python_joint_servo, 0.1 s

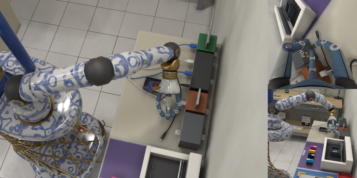R joints -20 61 36 73 -74 96 -39, 572 186 84, 28 -73 -63, -20 59 -78, 26, tips 0 -21 147, 18 10 147, -18 11 147. Torso joints 507. Base. Camera 679 -269 1303, -21 37 -90, 91 41 -4
arm.servo_j([-0.342, 1.059, 0.637, 1.268, -1.295, 1.673, -0.688])
arm.gripper.move(0.026)
arm.move_thumb(0.000, -0.021, 0.147)
arm.move_index(0.018, 0.010, 0.147)
arm.move_middle(-0.018, 0.011, 0.147)
torso.move(0.507)
base.move(0.000, 0.000, 0.000)

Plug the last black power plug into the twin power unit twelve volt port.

arm.servo_j([-0.342, 1.129, 0.611, 1.133, -1.235, 1.739, -0.683])
arm.move_thumb(0.000, -0.022, 0.147)
arm.move_index(0.018, 0.011, 0.147)
